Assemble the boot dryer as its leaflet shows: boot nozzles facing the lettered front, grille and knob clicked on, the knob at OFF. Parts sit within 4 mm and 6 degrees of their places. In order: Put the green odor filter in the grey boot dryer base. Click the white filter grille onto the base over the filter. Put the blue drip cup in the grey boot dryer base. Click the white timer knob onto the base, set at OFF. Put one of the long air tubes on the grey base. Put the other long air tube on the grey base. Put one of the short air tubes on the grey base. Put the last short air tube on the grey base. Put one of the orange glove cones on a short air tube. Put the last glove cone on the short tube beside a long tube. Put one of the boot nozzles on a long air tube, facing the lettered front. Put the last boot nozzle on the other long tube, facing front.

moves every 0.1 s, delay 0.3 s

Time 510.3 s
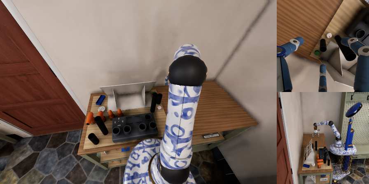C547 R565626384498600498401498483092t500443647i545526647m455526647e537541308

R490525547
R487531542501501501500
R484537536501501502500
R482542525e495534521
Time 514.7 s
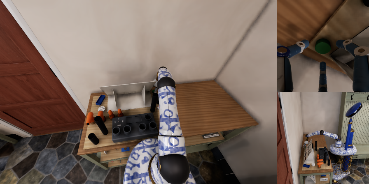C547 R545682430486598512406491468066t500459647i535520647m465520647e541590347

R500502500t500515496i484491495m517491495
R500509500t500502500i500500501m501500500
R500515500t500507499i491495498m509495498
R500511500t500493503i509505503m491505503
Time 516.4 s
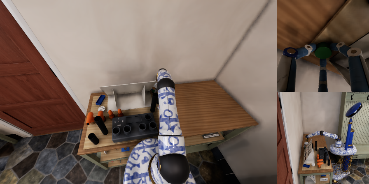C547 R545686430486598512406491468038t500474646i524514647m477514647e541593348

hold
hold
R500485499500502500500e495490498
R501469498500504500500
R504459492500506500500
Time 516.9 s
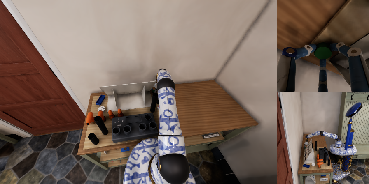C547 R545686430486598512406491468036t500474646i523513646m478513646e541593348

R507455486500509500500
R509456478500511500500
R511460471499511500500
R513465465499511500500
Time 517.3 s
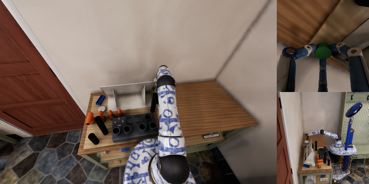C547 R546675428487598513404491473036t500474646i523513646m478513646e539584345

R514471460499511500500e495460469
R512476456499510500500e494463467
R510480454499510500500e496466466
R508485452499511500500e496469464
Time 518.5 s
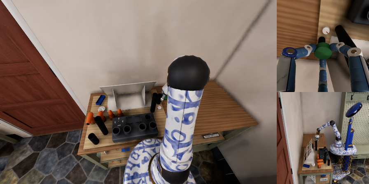C547 R553647371495598519404491525036t500474646i523513646m478513646e534536296

R460520478
R458521486499500500500
R459521491
R466518496
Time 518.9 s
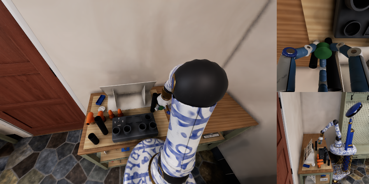C547 R542653357497598519407490536036t500474646i523513646m478513646e533534289

R476514499
R488507500
R496502500
hold
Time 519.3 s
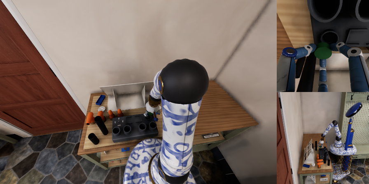C547 R524663352498598518407491536036t500474646i523513646m478513646e525536293

hold
hold
hold
R500499500
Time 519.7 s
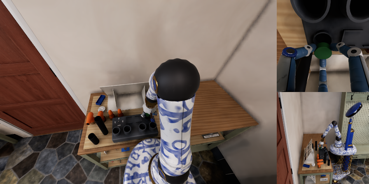C547 R522665352497598518407491536036t500474646i523513646m478513646e525536294

R500499501
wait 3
R501501495499500500500
R502502491498500500500
R502502492497500499500
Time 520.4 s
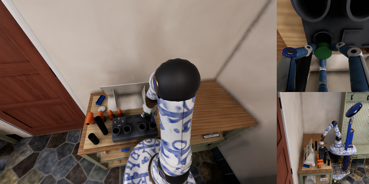C547 R522664352497598518407491536036t500474646i523513646m478513646e525536294

R501502494
R500502496498500500500
R500502497
R500504498
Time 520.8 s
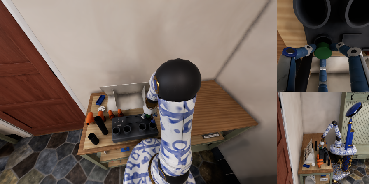C547 R523665349498599515407493536036t500474646i523513646m478513646e525536294

R500506499
R501505500m518490492
R501504501
R500502500
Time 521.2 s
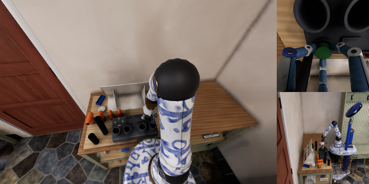C547 R523667348498599514407493536036t500474646i523513646m478513646e524536295

Rt500513495i482490492m516491493
Rt500515494i480488490m518490492
Rt500510496i486492494m512493495
Rt500507498i490494496m509495497
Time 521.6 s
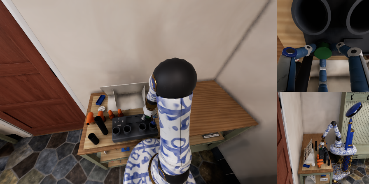C547 R523668348498599514407493536036t500474646i523513646m478513646e524537296

Rt500503499i496498499m503498499
Rt500499500i501500500m500501500
Rm499501500
Rt500498500i501501500
Rt500498500i502501500m499501500
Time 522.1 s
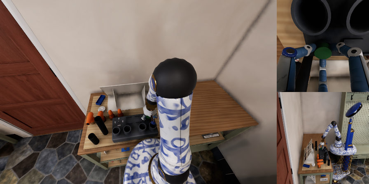C547 R523668348498599514407493536037t500474646i523514646m477513646e524537296

R500500500t500494500i505503500m496502500
Rm495503500
hold
Rt500498500
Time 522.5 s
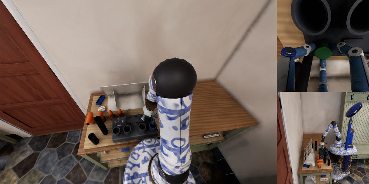C547 R523668348498599514407493536042t500471646i526515647m475515646e524537296

hold
hold
hold
hold
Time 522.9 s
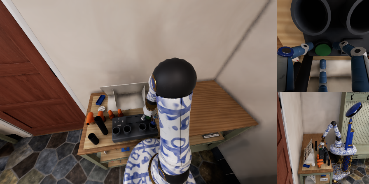C547 R523668348498599514407493536053t500466646i530517647m470517647e524537296

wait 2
R500487500
R500474500
R500471499
R500477500
R500487501
hold
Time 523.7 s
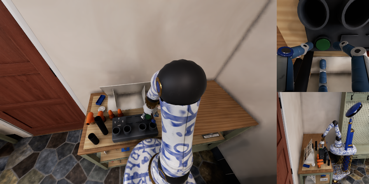C547 R523661348498599514407493536053t500466646i530517647m470517647e526535291

hold
R500500500
hold
B500506500
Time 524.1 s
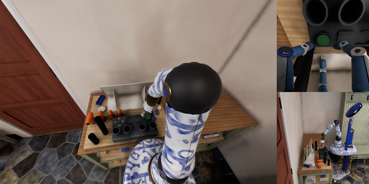C547 R523656348498599514407493536053t500466646i530517647m470517647e529533285

B499517499
B499527499
B499534499
B498538498
B498538498
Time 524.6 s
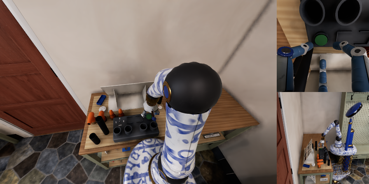C547 R522656348498599514407493536053t500466646i530517647m470517647e528533285

B498534498
B498528499
B499518500
hold
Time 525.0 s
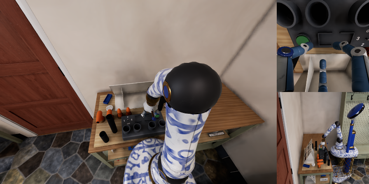C547 R523656348498599514407493536053t500466646i530517647m470517647e529533286

R502500501
hold
hold
hold
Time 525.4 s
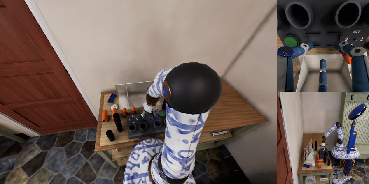C547 R523656348498599514407493536053t500466646i530517647m470517647e529533286

hold
R498484500t500495500i504502500m496502500
R494468501t500490500i508505500m492505500
R484461502499501499500i508504500
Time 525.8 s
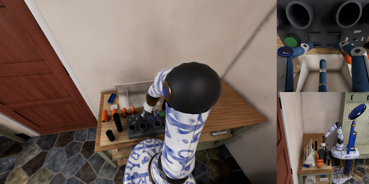C547 R523656348498599514407493536053t500466646i530517647m470517647e529533286

R472463504498502498500
R459474507498503498500
R451488509498503498500
R448500510498503497500
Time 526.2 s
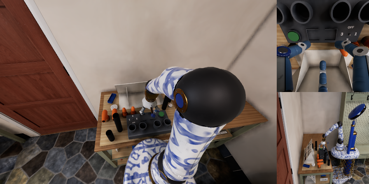C547 R519645349498599513407494537067t500458646i535521647m464521647e533531278

R448507511498503498500
R449512512498503499500
R451516514498503499500
R453519516498503498500
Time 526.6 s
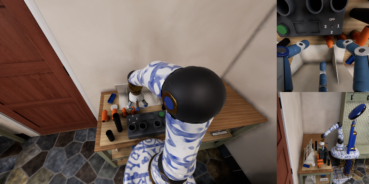C547 R499638352504599510409499541071t500456646i538522647m462522646e525533282

R454522517498503498500
R456523520498503499500e461529525
R458524523498502499500
R462527527499502499500
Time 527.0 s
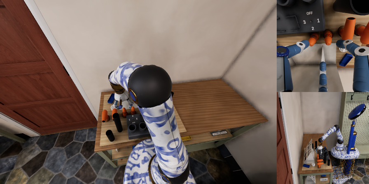C547 R478645358508599506411504546072t500456646i538522647m462522646e509540294

R468529531499503499500
R475532533499503499500
R482534531499502500500
R490532522
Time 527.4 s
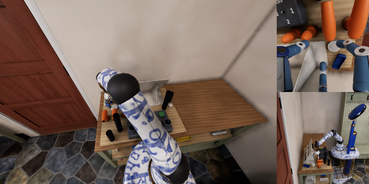C547 R459656368512599502413509549072t500456646i538522647m462522646e492555307

R497527513501500501500
R500515505
hold
R500500500
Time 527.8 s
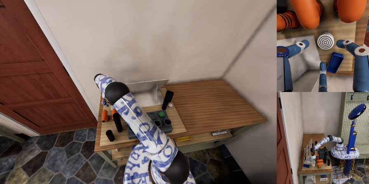C547 R451670380514599499415512552072t500456646i538522647m462522646e484574319

hold
hold
hold
R501513498
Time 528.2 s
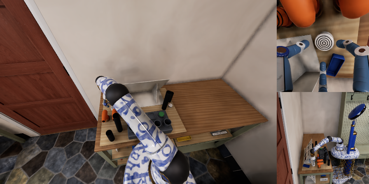C547 R450674381513599500415511552072t500456646i538522647m462522646e483577320

R502525496
R501526497
R500521498
R500511500
hold
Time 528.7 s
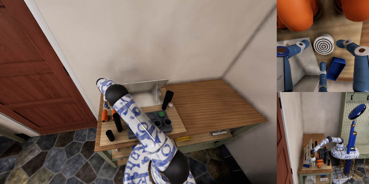C547 R451680380513599500415511552072t500456646i538522647m462522646e483579321

hold
hold
hold
hold
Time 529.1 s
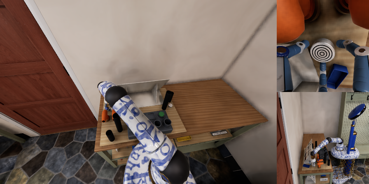C547 R451685380513599500415511552072t500456646i538522647m462522646e482582322

R500500499
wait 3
Rt500505500i495497500m505497500
Rt500511500i490495500m509494500
Rt500511500i490494500m510494500
Rt500511500i489494500m510494500
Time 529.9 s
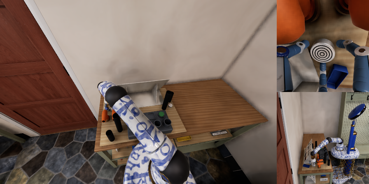C547 R451685380513599500415511552070t500457646i537521647m463522647e482582321

Rt500504499i494497498m506496498
Rt500515494i480488491m520488491
Rt500526488i467481481m533481481
Rt500530487i464479479m536480479
hold
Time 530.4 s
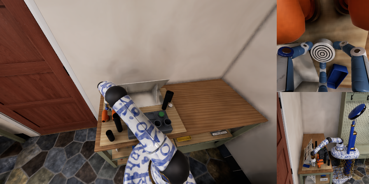C547 R451685380513599500415511552055t500465647i530518647m469518647e482581321

Rt500528488
hold
hold
R500484499
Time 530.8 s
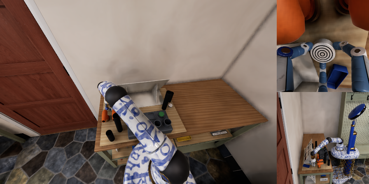C547 R451685380513599500415511552052t500466646i529517646m471517646e482582321

R500467498
R501456494
R503451490
R506451484
R510453477e512464475
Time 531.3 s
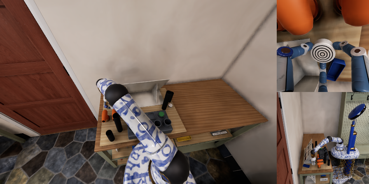C547 R451676379513599500415511552052t500466646i529517646m471517646e483577320

R517458472499500500500e516463472
R524465470
R533473471
R541479473
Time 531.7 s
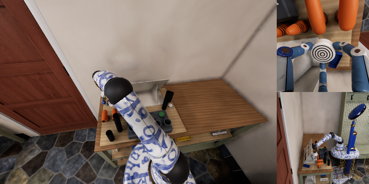C547 R454655371512599500415510552052t500466645i529517646m471517646e488562311

R546485478
R549489482
R551493486
R552497489499500500500
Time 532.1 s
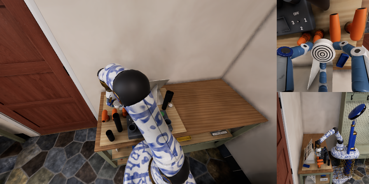C547 R470644359512599500415510552052t500466645i529517646m471517646e500546299

R553500492
R554502494
R554504495
R553506497
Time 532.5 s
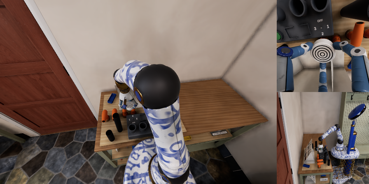C547 R492641353511599500415509551052t500466645i529517646m471517646e514537291

R552508499
R552510501
R551514503
R549518504
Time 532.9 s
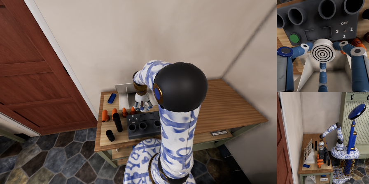C547 R516643351511599500415509551052t500466645i529517646m471517646e524534287

R545523506500500500500
R540527506e498509527
R528527504
R514525502
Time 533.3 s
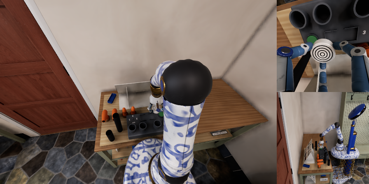C547 R538651353510599499415509551052t500466645i529517646m471517646e528534290

R506515501
hold
hold
hold
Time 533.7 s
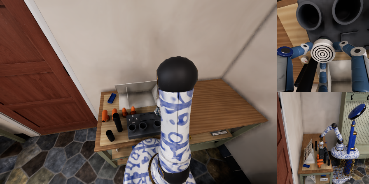C547 R548662354510599499415509551052t500466645i529517646m471517646e528539301

hold
hold
R499504500
R499508501
R499508501
